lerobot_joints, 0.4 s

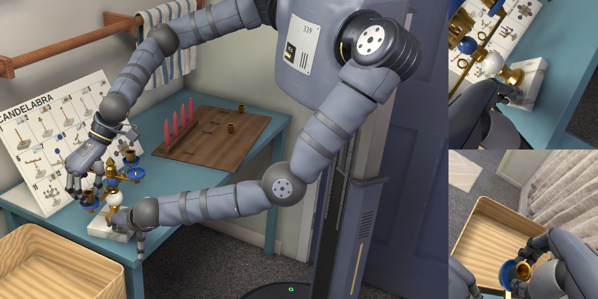R joints 64 31 -88 82 44 -46 45, 622 -105 182, 0 0 -100, 94 35 -1, 19, tips 15 29 124, 24 63 125, 5 63 125, -10 41 57, -21 41 51. L joints 33 0 -42 47 67 -48 -78, 533 -67 37, 11 -15 -98, -10 98 -16, 96, tips 15 12 123, 21 -106 124, 4 -107 125, -13 -107 122, -28 -104 102. Torso joints 847. Base. Camera 735 935 882, -36 -79 -49, -91 40 3
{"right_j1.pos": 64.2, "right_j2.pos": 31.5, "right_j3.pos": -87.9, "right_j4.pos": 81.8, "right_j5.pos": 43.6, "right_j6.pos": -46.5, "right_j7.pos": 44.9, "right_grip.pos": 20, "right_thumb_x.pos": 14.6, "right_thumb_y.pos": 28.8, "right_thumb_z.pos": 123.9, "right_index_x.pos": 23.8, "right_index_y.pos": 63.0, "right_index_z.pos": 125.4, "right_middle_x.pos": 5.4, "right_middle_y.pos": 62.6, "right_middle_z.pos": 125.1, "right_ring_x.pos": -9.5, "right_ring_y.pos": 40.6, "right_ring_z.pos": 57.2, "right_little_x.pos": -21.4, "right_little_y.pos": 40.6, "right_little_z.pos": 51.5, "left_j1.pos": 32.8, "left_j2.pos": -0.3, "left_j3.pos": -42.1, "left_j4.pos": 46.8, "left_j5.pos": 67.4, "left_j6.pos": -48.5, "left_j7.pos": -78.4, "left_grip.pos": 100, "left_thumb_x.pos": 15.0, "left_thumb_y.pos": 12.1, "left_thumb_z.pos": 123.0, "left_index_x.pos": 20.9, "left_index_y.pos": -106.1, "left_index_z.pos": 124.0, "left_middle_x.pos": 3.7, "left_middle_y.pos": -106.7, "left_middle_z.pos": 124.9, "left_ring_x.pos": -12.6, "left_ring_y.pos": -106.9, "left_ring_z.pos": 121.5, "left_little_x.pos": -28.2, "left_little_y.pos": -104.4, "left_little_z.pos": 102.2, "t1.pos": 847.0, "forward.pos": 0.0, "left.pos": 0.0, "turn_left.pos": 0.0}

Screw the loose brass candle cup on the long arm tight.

{"right_j1.pos": 58.9, "right_j2.pos": 19.6, "right_j3.pos": -80.2, "right_j4.pos": 77.6, "right_j5.pos": 24.7, "right_j6.pos": -81.1, "right_j7.pos": 90.8, "right_grip.pos": 4, "right_thumb_x.pos": 16.8, "right_thumb_y.pos": 42.6, "right_thumb_z.pos": 119.9, "right_index_x.pos": 22.2, "right_index_y.pos": 54.6, "right_index_z.pos": 122.7, "right_middle_x.pos": 5.5, "right_middle_y.pos": 56.0, "right_middle_z.pos": 122.4, "right_ring_x.pos": -10.2, "right_ring_y.pos": 43.3, "right_ring_z.pos": 55.6, "right_little_x.pos": -21.5, "right_little_y.pos": 41.8, "right_little_z.pos": 51.2, "left_j1.pos": 32.9, "left_j2.pos": -0.3, "left_j3.pos": -42.1, "left_j4.pos": 46.6, "left_j5.pos": 67.6, "left_j6.pos": -48.5, "left_j7.pos": -78.5, "left_grip.pos": 100, "left_thumb_x.pos": 15.0, "left_thumb_y.pos": 12.0, "left_thumb_z.pos": 123.1, "left_index_x.pos": 20.8, "left_index_y.pos": -105.1, "left_index_z.pos": 123.9, "left_middle_x.pos": 3.9, "left_middle_y.pos": -106.1, "left_middle_z.pos": 125.7, "left_ring_x.pos": -12.6, "left_ring_y.pos": -106.9, "left_ring_z.pos": 121.5, "left_little_x.pos": -28.2, "left_little_y.pos": -104.4, "left_little_z.pos": 102.2, "t1.pos": 847.2, "forward.pos": 0.0, "left.pos": -0.1, "turn_left.pos": 0.0}
